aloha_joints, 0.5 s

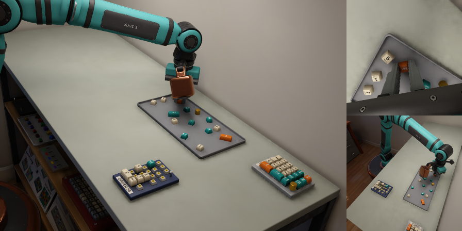R joints 11 15 90 0 75 116, 785 -146 18, 0 0 -100, 80 -61 0, 17. Camera 138 -1164 658, 45 73 -51, 87 -48 8
[0.198, 0.255, 1.577, -0.003, 1.304, 2.024, 0.15]

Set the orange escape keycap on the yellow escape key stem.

[0.209, 0.240, 1.550, -0.002, 1.345, 1.952, 0.00]
